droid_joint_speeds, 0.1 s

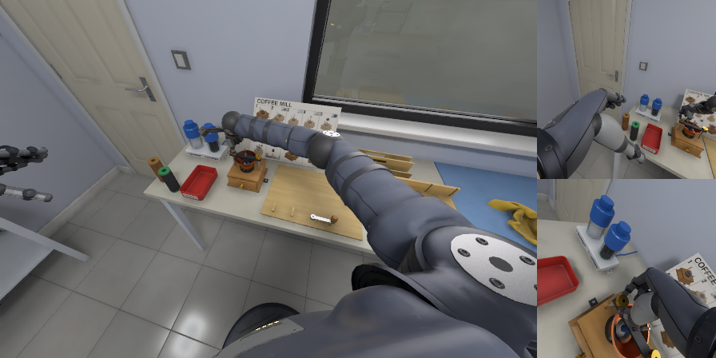R joints 75 17 -80 55 46 -61 54, 746 -138 160, 0 0 -100, 99 -15 0, 9, tips 13 30 124, 18 64 126, 7 45 70, -10 42 61, -21 41 56. L joints 21 55 9 115 79 -62 39, 542 296 401, 28 -70 -65, -95 -12 -28, 96, tips 15 12 123, 21 -106 124, 4 -106 125, -13 -107 122, -28 -104 102. Torso joints 783. Base. Head -24 49. Camera 122 -31 672, 60 -27 -75, -41 -91 0

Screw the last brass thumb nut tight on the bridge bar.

[0.00, 0.00, 0.00, 0.00, 0.00, 0.00, 0.00, 1.00, 0.000, 0.000, 0.000, 0.000, 0.000, 0.000, 0.000, 0.000, 0.000, 0.000, 0.000, 0.000, 0.000, 0.000, 0.000, 0.00, 0.00, 0.00, 0.00, 0.00, 0.00, 0.00, 0.00, 0.000, 0.000, 0.000, 0.000, 0.000, 0.000, 0.000, 0.000, 0.000, 0.000, 0.000, 0.000, 0.000, 0.000, 0.000, 0.000, 0.000, 0.000, 0.00, 0.00, 0.00]
